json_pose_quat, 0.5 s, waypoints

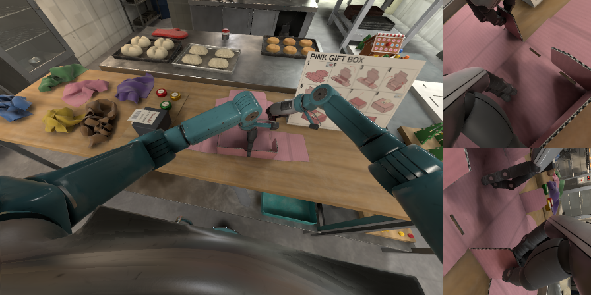R 647 -123 62, 50 3 -87, -7 100 0, 1, tips 15 37 125, 21 54 125, 4 53 126. L 479 -35 40, -37 -11 -92, -93 6 37, 96, tips 15 10 123, 21 -106 124, 4 -105 125. Base. Camera 120 14 541, 54 11 -83, 19 -98 0
{"right": {"position": [0.647, -0.123, 0.062], "rotation": [0.258, -0.032, 0.966, 0.009], "gripper": 0.001, "thumb": [0.015, 0.037, 0.125], "index": [0.021, 0.054, 0.125], "middle": [0.004, 0.053, 0.126]}, "left": {"position": [0.479, -0.035, 0.040], "rotation": [0.174, 0.679, -0.707, -0.092], "gripper": 0.096, "thumb": [0.015, 0.010, 0.123], "index": [0.021, -0.106, 0.124], "middle": [0.004, -0.105, 0.125]}, "base": [0.000, 0.000, 0.000]}

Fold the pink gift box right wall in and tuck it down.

{"right": {"position": [0.612, -0.126, 0.073], "rotation": [0.217, -0.034, 0.976, 0.006], "gripper": 0.000, "thumb": [0.018, 0.058, 0.116], "index": [0.020, 0.043, 0.120], "middle": [0.004, 0.044, 0.122]}, "left": {"position": [0.478, -0.032, 0.026], "rotation": [0.193, 0.676, -0.702, -0.111], "thumb": [0.016, 0.007, 0.123], "middle": [0.004, -0.129, 0.119]}}
